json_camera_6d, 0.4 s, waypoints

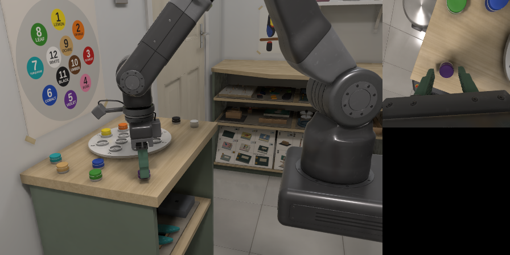R -112 94 784, 3 94 34, -19 -33 93, 46. Base. Camera 383, -3 -94 -34
{"arm": {"position": [-0.112, 0.094, 0.784], "rotation": [-0.982, 0.091, -0.168, -0.189, -0.329, 0.925], "gripper": 0.046}, "base": [0.000, 0.000, 0.000]}

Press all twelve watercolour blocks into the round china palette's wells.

{"arm": {"position": [-0.111, 0.101, 0.787], "rotation": [-0.982, 0.089, -0.169, -0.189, -0.329, 0.925], "gripper": 0.039}, "base": [0.000, 0.000, 0.000]}
